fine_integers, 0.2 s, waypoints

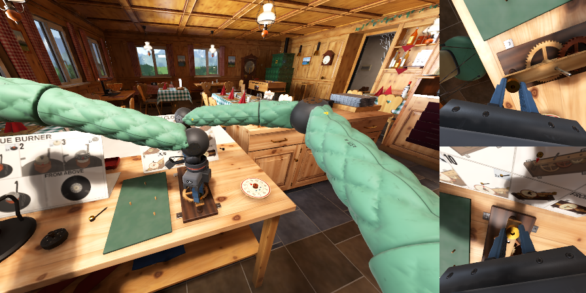R 846 81 91, 0 0 -100, 65 -76 0, 25. L 561 23 96, 0 0 -100, 94 -35 0, 27. Base. Camera 154 -8 496, 89 -9 -45, -10 -99 0
84628,8146,9114,-29448,-10933,81,2517,56081,2323,9617,-25763,-17959,13,2685,0,0,0

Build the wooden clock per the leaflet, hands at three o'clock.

84624,8124,8755,-29436,-10932,90,23,56080,2320,9076,-25780,-17926,20,0,-5,-6,-1
